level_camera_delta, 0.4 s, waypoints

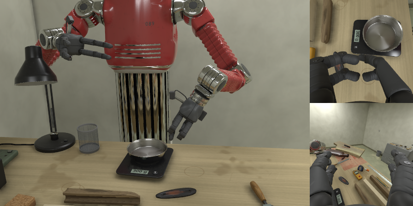R -210 183 1018, 67 7 -74, -72 -19 -67, 126, tips 18 -74 147, 18 74 147, -18 74 147, -18 -74 147. L 42 483 1019, -55 83 1, 17 10 98, 0, tips 0 0 147, 18 -11 108, -18 -11 108, -18 11 108. Camera 624, -1 33 94, 100 3 0

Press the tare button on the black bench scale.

R500500500500500500500 L534474515501500500500t500500500i500500500m500500500r500500500
